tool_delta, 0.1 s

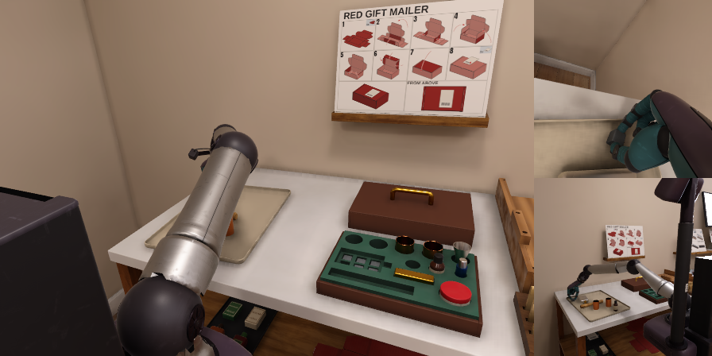R -225 493 1112, 0 100 0, -59 0 81, 6, tips 15 33 124, 16 63 125, 6 44 71, -10 40 63, -21 39 57. Base. Camera 521, -3 39 92, 100 7 0

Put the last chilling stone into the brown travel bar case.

R500499496500500500494t501511497i502489497m500500498r500500498l501501498 B500500500
